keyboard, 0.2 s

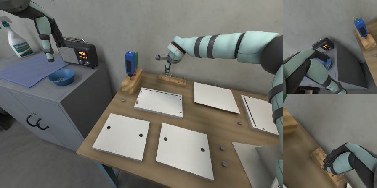R 164 331 553, 1 100 1, 19 -2 98, 2, tips 13 33 104, 20 46 105, 6 48 105. L -223 124 299, 0 100 0, 24 0 -97, 81, tips 13 10 103, 18 -89 104, 3 -90 105. Base. Head -14 32. Camera 441, 3 68 73, 100 -4 0

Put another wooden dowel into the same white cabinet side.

R> a42 r1 s22 i1 q3 x2 index 0 1 0
